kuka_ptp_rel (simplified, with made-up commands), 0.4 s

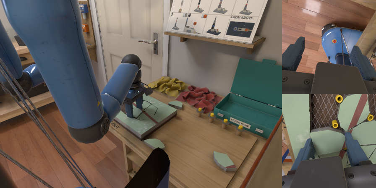R joints -22 0 104 0 -104 -74, 410 -86 859, 1 0 -100, 100 9 0, 63. L joints 8 -3 117 0 -114 -8, 400 260 911, 0 0 -100, 0 -100 0, 94. Torso joints 741. Base. Camera -60 -523 1318, 66 56 -50, 63 -78 -4

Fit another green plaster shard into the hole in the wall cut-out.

R: PTP_REL {A1 0.09, A2 0.19, A3 -1.06, A4 0.02, A5 0.82, A6 -0.08}
R: GRIP(52.7)
L: PTP_REL {A1 -0.02, A2 0.15, A3 -0.21, A4 -0.01, A5 0.00, A6 0.01}
